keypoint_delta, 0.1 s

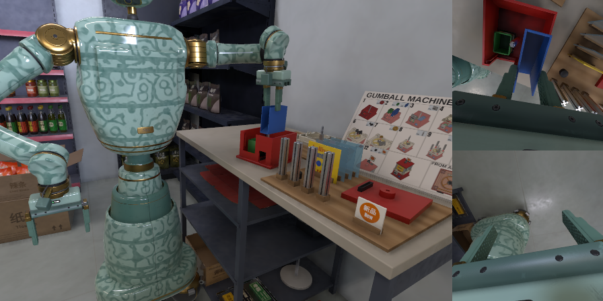R -436 437 617, 0 100 0, -86 0 -52, 110. L 163 113 907, 6 100 7, 67 1 -74, 35. Base. Camera 1143, 1 29 96, 100 -3 0

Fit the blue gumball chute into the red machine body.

R500500500 L501514500497498507511499493 B500500500
